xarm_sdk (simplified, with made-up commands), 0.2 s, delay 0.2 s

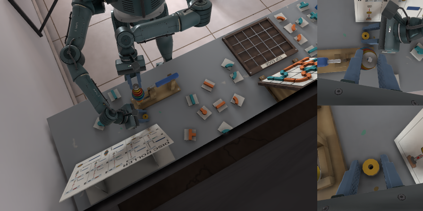R 595 -95 20, -7 70 -71, 100 9 -1, 36. L 509 -104 203, 50 -1 -86, -1 -100 1, 26. Base. Camera 897 -70 981, -34 5 -94, 21 98 -2
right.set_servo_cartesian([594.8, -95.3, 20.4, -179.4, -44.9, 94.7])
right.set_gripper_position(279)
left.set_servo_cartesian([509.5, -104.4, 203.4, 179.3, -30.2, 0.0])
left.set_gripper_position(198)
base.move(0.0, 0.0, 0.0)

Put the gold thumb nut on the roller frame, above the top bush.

right.set_servo_cartesian([595.1, -95.3, 20.8, -179.4, -44.9, 94.7])
right.set_gripper_position(120)
left.set_servo_cartesian([508.6, -104.1, 199.2, 179.6, -29.8, -0.2])
left.set_gripper_position(275)
base.move(-0.1, -0.1, 0.0)
